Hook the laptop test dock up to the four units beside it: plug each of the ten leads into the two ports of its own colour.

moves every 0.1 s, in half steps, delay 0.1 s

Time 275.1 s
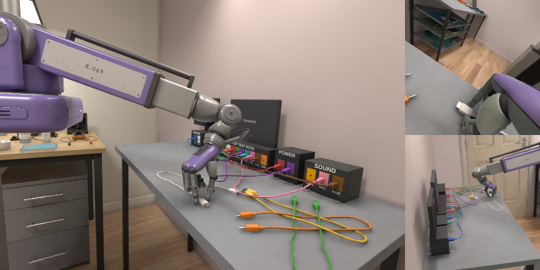C508 R500558376511599488415503447005t515530622i516563622m507536587r491531578l482532570e493501399

Rt500505500
Ri499502500
Rt501502499i500502500
Rt501509497i501494499m500499498r500500498l501500499
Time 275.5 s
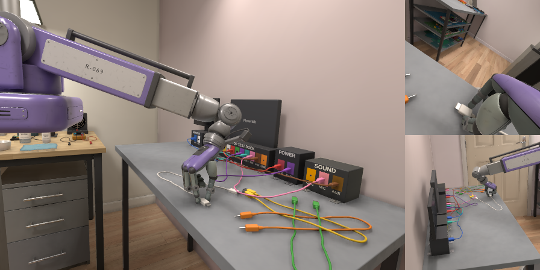C508 R500558376511599488415503447003t515530622i516560622m507536587r491531578l482532570e493500399

Rt502516494i502486496m500498496r501499496l501499497
Rt502520493i503482495m500498496l502499496
Rm500498496r500499496l502499496
Rt502519493i503483494m500498496r500499496l502500496
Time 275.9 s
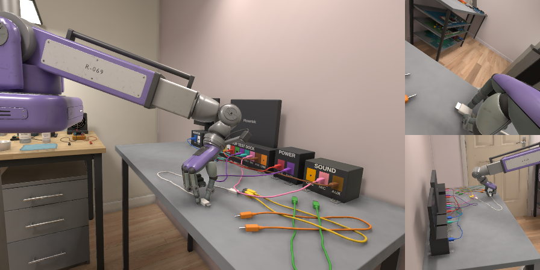C508 R500558376511599488415503447000t515532621i516559622m507535584r492531576l482531567e493501399

Rt502520493m500498496r500499496l501499496
Rm500499496r500499496l501499496
Rm500499496r500499496l500499496
Rm500499496r500499496
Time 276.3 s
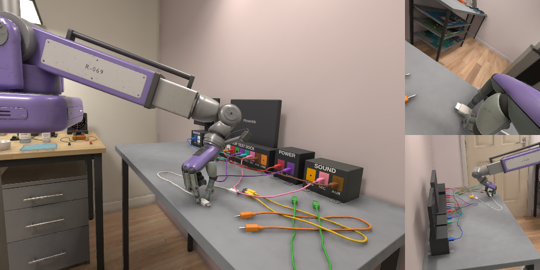C508 R500558376511599488415503447000t515533621i517558622m507532579r492529572l484530562e493501399

R500502500m500499496r500499496
R499490502499496502500m500499496r500499496l500501498
R501474506499492502500
R501464517500482500500t502516494i502485495m500500497r500500496
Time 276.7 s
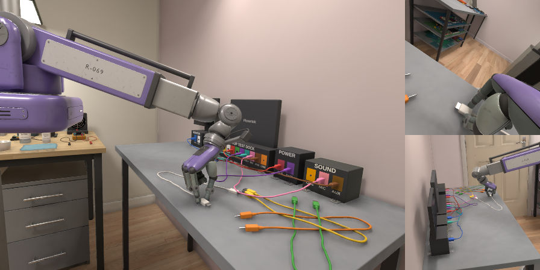C508 R500558376511599488416503446000t515534621i517559622m507531575r492528568l483530559e493500399

R501464529500472500500t501509497i501490497l500501499
R501468540500462500500t501507498i501492498m500501498
R504470550501456498500m500501498r500501498
R505474564501452498500r500501498
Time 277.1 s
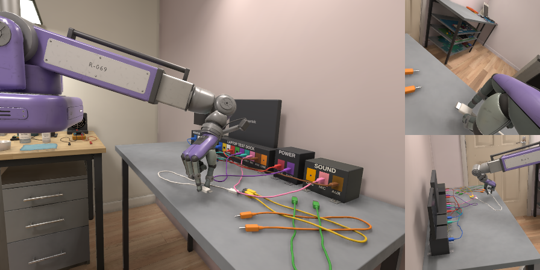C508 R501551381512599490427502432000t515533621i516560622m507532572r492528565l483531557e489495405

R504478573501450498500l501500501
R503484582501450498500t502509497
R502488591501452498500
R500490599501452498500
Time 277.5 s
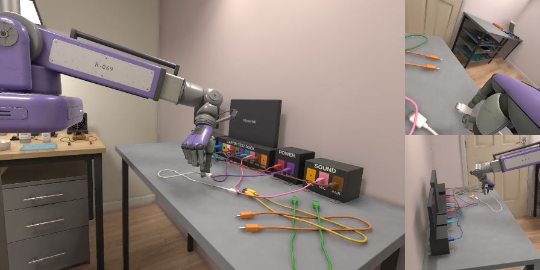C508 R502546396515599495454503411000t515533622i516560622m507532570r492529564l483531556e480491419

R499492603501452498500t502511497i502489497
R498494609503452499500t501513496i502487496
R496496613502452501500t502515495i503485495
R493496613503452499500t502517494i503483495
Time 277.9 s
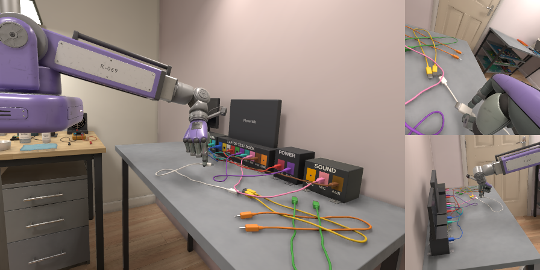C508 R502545417517599501486503401000t515533622i516559622m507532570r492529564l483531557e472489435

R490496614501452498500t503519493i503482494
R484496617501452498500
R474496621503452499500
R458496624503454499500
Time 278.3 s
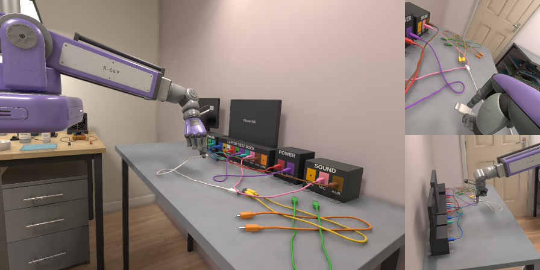C508 R500544441516599506520502402000t515533622i518559622m507532570r492529564l483531557e463489451

R445498621503458499500
R431500617503462499500
R421500611503468499500
R411500605504472500500
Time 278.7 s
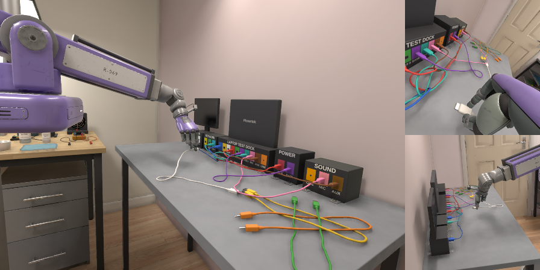C508 R490544466514598510548502412000t515533622i518559622m507532570r492529564l483531557e450489466

R406502602504474500500
R401502594503478499500
R399502590502478501500t504519492
R392502586503480502500
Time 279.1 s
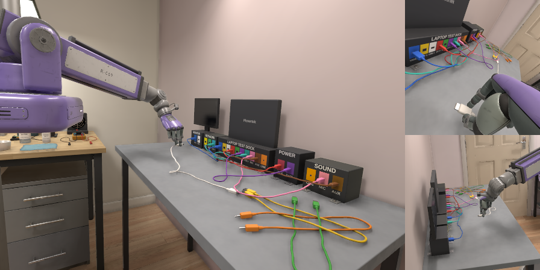C508 R472544488513598514564502423000t515533622i518559622m507532570r492529564l483531557e432489479

R390502582503480502500
R386502577502480501500
R382502572502480501500
R379502566502480501500
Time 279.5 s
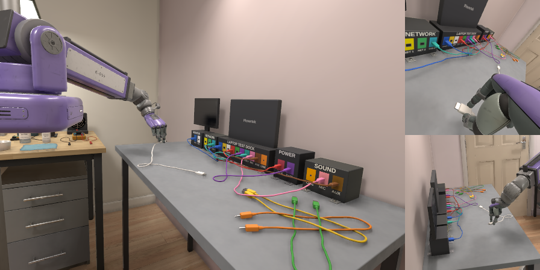C508 R449545505511598516574503433000t516534622i518559622m507532570r492529564l483531557e413490490

R376504562503480502500
R376504562503482502500
R390502566502486501500t504518493
R452502574502498501500
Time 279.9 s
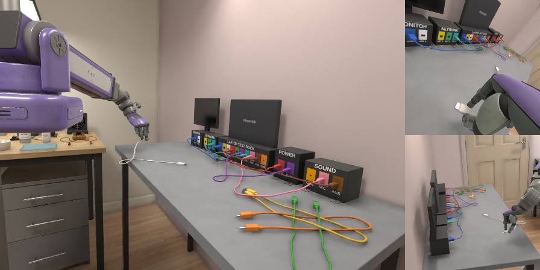C508 R425546518509598518583503444000t516534622i518559622m507532570r492529564l483531557e393490497

R522502575500512500500
R588500555500522500500
R625498531500528500500
R640496514500530500500
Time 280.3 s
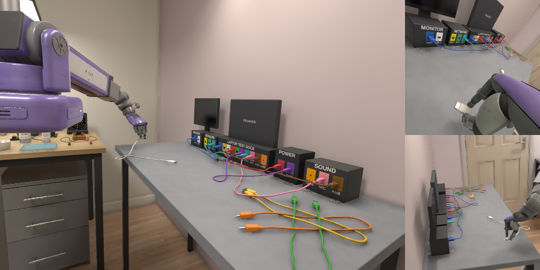C508 R425546532511598517580502440000t516534622i518559622m507532570r492529564l483531557e393492513

R641496512498530499500
R641496512498528499500
R639496511498528499500
R628498509499526497500
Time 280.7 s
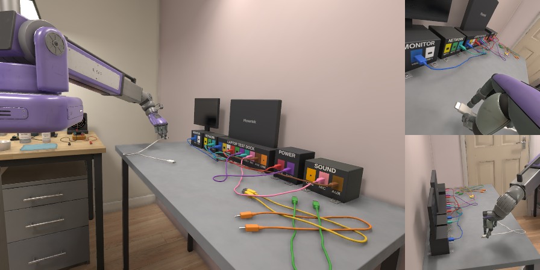C508 R453546536513598514567502425000t516534622i518559622m507532570r492529564l483531557e418492523

R615498508499524497500t504518493
R588498506499520497500
R563496504498514499500
R535496501t503516494i501484495m500500499
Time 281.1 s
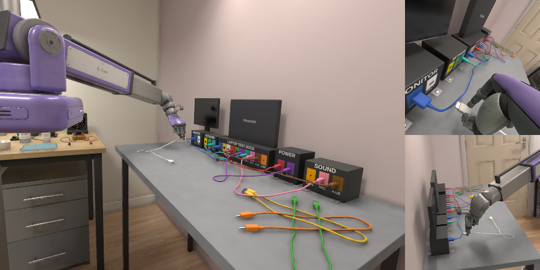C508 R476546538515598510553501415000t517534622i518559622m507532570r492529564l483531557e440492531

R513496499501502498500t502510497i499491497
Rt501508498i499492498
Ri500493498
Rt500509497i501494499
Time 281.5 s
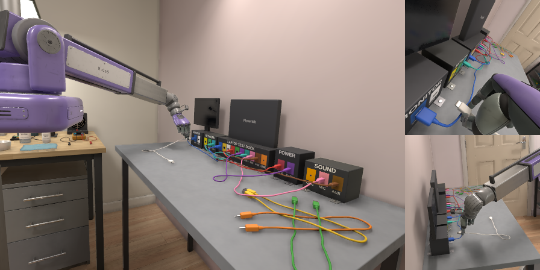C508 R480545538516598510551500414000t518532622i516559622m507532570r492529564l483531557e445492532

hold
R506500501501498503500
R518502509501492506500
R531504515503488507500
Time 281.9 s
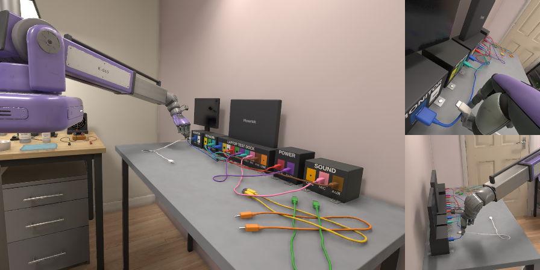C508 R481546538516598510551500414000t518533622i516560622m507532570r492529564l483531557e445492532

R538504519504486509500
R534504517502486508500
R528502512503488507500t499508497i501492498
R518500509502492504500
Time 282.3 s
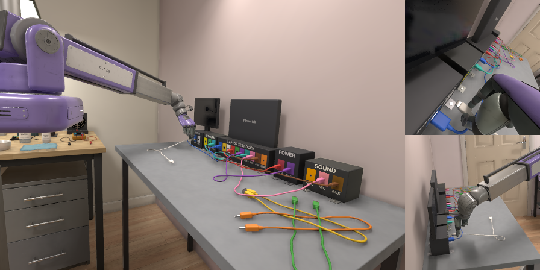C508 R487547542509599512558505419000t518533622i516560622m507532570r492529564l483531557e452492533

R513498506
R510498504
R506498501
R504498500
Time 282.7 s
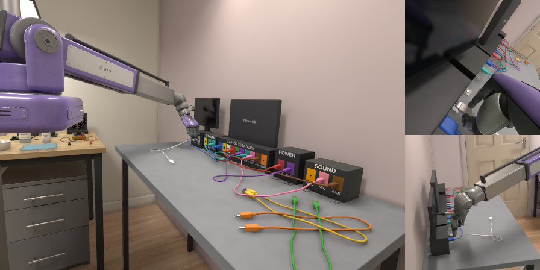C508 R490547544507599514561507421000t517533622i516560622m507532570r492529564l483531557e456492534

R504498500
R504498500
Rt501509497i501491498
Rt502511497i502488497
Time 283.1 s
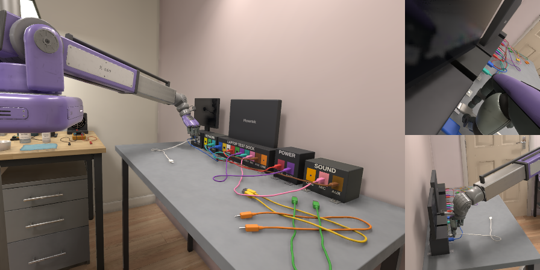C508 R491547544507599514561507421000t515533622i516560622m507532570r492529564l483531557e456492535

Rt502512496i502486496
Rt503515495i503485496
Rt503518493i503482494
R500498500501508498500i503481494
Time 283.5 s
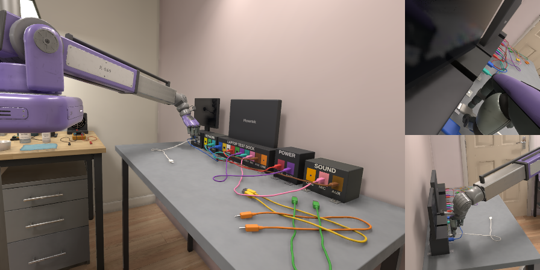C508 R491547544507599514561507421000t515533622i516560622m507532570r492529564l483531557e457492535

R502500501502514497500t504519493
R503500502502512497500
R505500503
hold
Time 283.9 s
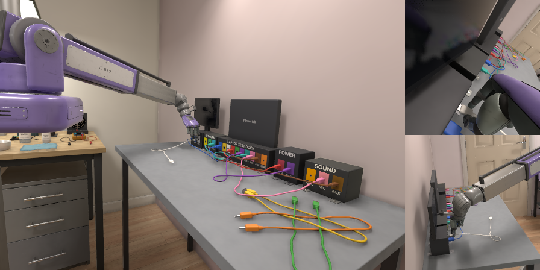C508 R491547544509599514556506417000t513533622i516559622m507532570r492529564l483531557e457492536

hold
Rt507519492i503483494
hold
hold
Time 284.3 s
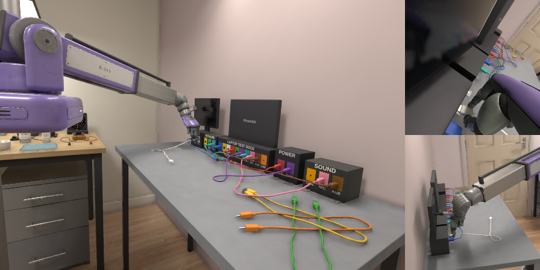C508 R492547544510599514555506417000t512533622i516559622m507532570r492529564l483531557e457492536

R490498494500496500500
R478498486499490502500
R471498479499490502500
R472496480501492503500t503512496i502487497
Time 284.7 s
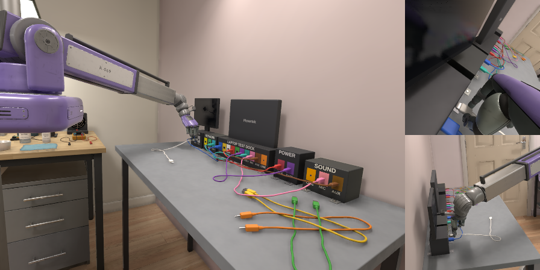C508 R490547543509599514558506419000t516534621i516560622m507532570r492529564l483531557e455492535

R482496487501494503500t501507498i501492498
R492496495
hold
Rt500509497i501493498
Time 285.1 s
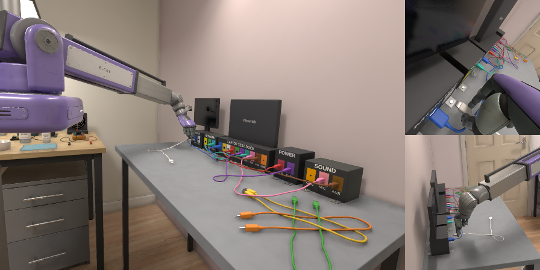C508 R486547541507599514561507421000t517533622i516559622m507532570r492529564l483531557e451492531

hold
hold
hold
R499496497
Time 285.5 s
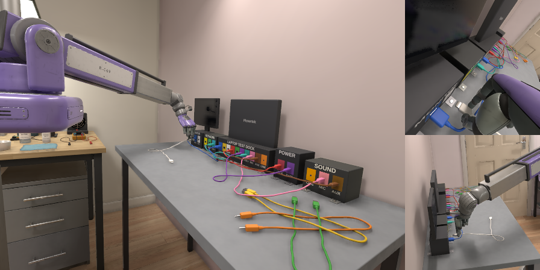C508 R486547541507599514561507421000t517533622i516559622m507532570r492529564l483531557e451492531

hold
hold
R499498497
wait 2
R508498503502504497500
R516498508504506493500
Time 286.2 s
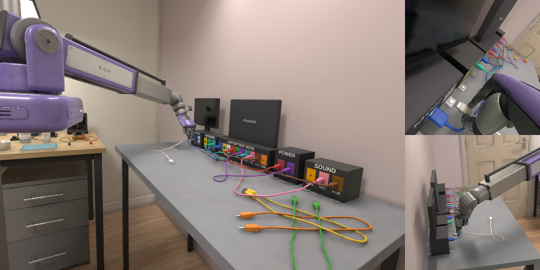C508 R486547541507599514561507421000t517533622i516559622m507532570r492529564l483531557e451491531

R519498512505506492500t499509497
R515498510505504492500
R512496507
R510496504501502498500
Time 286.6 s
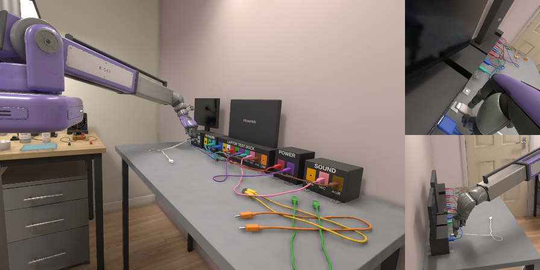C508 R490547543513598517559506419000t515533622i516559622m507532570r492529564l483531557e453492533

R506498501
R504498500
R504498500
R506498501
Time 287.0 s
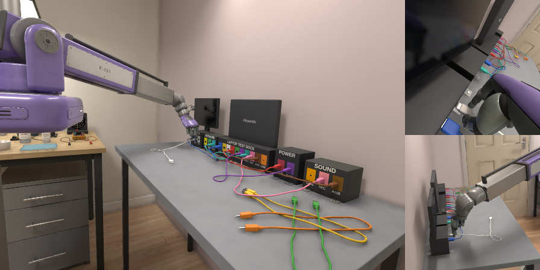C508 R491547544513598517558506419000t514533622i516559622m507532570r492529564l483531557e454492534

Rt503511496i502491497
R503500499t504513496i502489497
Rt505515495i502486496
Rt505516494i502484495
